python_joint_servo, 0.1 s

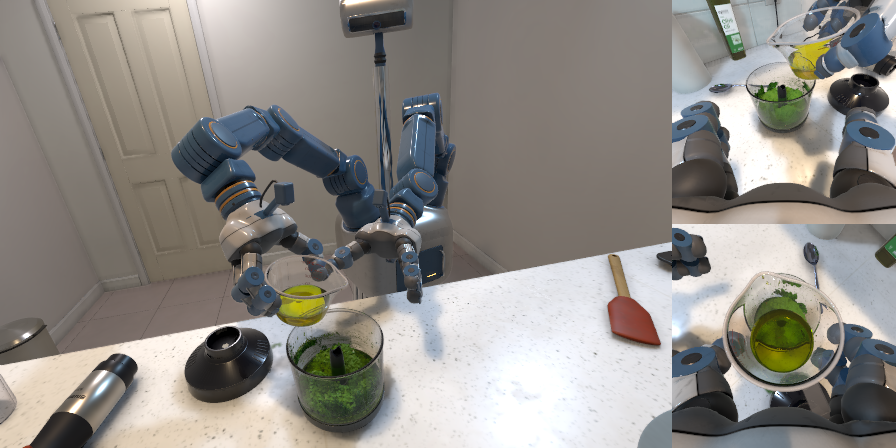R joints 49 38 30 49 -1 64 22, 592 -506 152, 60 28 -75, 50 -86 8, 71, tips 0 -48 116, 16 50 117, -15 40 117. L joints -53 69 -21 65 135 17 -45, 575 -385 116, 57 -77 -29, -80 -59 0, 115, tips 0 72 116, 15 -71 117, -15 -70 117. Torso joints 103. Camera 959 -574 376, -87 33 -38, 39 92 -10
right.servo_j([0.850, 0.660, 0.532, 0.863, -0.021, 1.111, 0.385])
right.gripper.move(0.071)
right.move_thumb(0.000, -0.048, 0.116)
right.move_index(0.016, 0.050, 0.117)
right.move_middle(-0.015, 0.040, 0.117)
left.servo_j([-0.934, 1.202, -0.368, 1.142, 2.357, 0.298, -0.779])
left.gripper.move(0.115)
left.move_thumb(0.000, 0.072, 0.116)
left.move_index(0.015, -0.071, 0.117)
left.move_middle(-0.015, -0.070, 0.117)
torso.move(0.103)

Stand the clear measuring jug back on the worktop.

right.servo_j([0.842, 0.581, 0.551, 1.081, 0.046, 0.912, 0.475])
right.gripper.move(0.057)
right.move_thumb(0.000, -0.035, 0.115)
right.move_index(0.015, 0.037, 0.116)
right.move_middle(-0.014, 0.032, 0.115)
left.servo_j([-0.986, 1.053, -0.426, 1.379, 2.386, 0.372, -0.823])
left.move_thumb(0.000, 0.072, 0.115)
left.move_index(0.015, -0.070, 0.118)
